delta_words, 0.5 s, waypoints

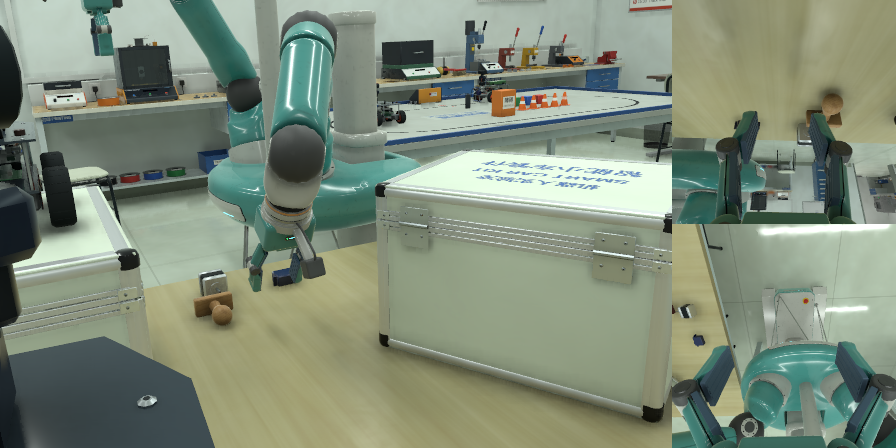R -462 12 1266, 0 100 0, -44 0 90, 96. L -105 335 854, -22 86 45, -90 0 -43, 52. Camera 420, -1 29 96, 100 5 0

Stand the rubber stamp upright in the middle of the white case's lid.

R right 0 L left 70 down 20 tipaway 0
